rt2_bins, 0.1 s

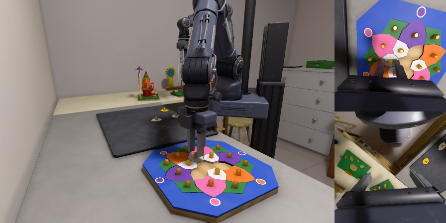R 342 -90 281, 0 0 -100, 0 100 0, 110. L 133 678 45, -1 0 -100, -77 63 0, 28. Base. Camera 56 1183 304, 29 -92 -27, -95 -30 -2

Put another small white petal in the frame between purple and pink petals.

0 128 128 128 128 128 128 0 132 123 133 128 128 128 190 128 128 128
